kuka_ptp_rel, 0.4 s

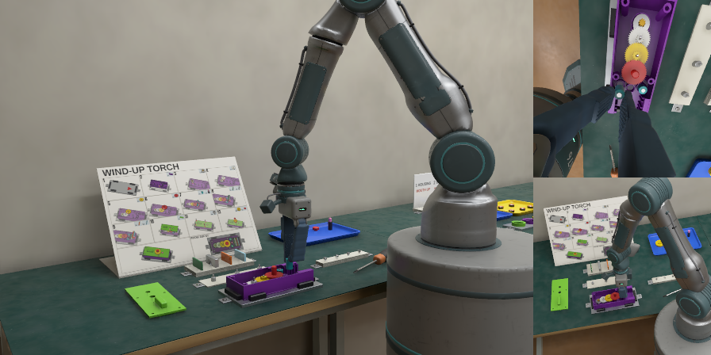R joints -34 24 137 1 20 141, 330 207 875, 0 0 -100, 95 -30 -1, 13. Torso joints 181. Base. Camera -553 1026 1245, 76 -64 -15, -65 -76 -2

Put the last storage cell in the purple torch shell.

PTP_REL {A1 -0.19, A2 0.32, A3 0.09, A4 -1.86, A5 -0.33, A6 1.95}
GRIP(9.8)
